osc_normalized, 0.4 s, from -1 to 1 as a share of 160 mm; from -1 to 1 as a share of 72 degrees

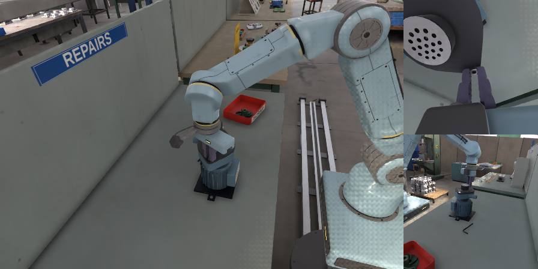R 545 136 184, 0 1 -100, -87 50 1, 11. Camera 388 629 648, 26 -75 -61, -96 -29 -6

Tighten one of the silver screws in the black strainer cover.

[-0.020, -0.012, -0.001, 0.001, 0.002, -0.637, 0.79]
